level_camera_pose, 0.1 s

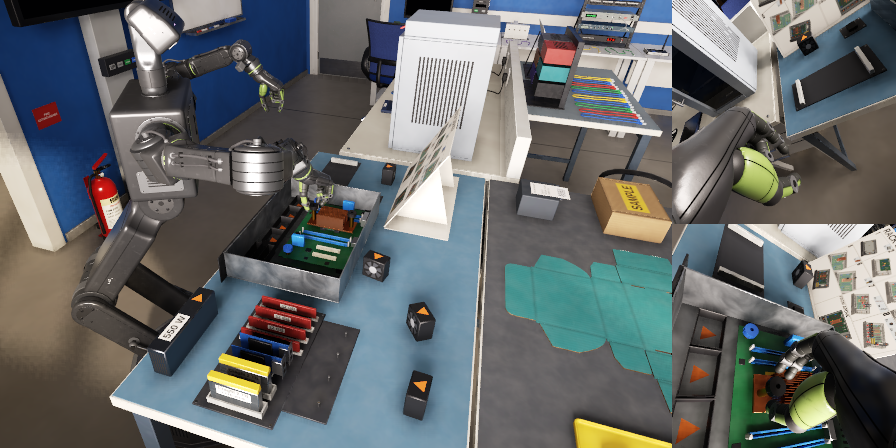R -44 660 1090, 1 100 0, 69 -1 72, 34, tips 15 23 124, 24 71 126, 6 71 125, -10 40 66, -21 39 60. L -216 552 1579, 0 100 0, -100 0 5, 15, tips 15 -26 124, 15 -68 125, 6 -43 74, -10 -40 66, -21 -39 59. Base. Camera 745, 2 56 83, 100 -3 0
R489665523501600500569499572034t500500500i500500500m500500500r500500500l500500500 L446638645500600500400500505015t500500500i500500500m500500500r500500500l500500500 B500500500

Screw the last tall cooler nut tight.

R489665522501600500569499573033t500499500i500499500l500500499 L446638645500600500400500505014t500501500m500500499l501500499
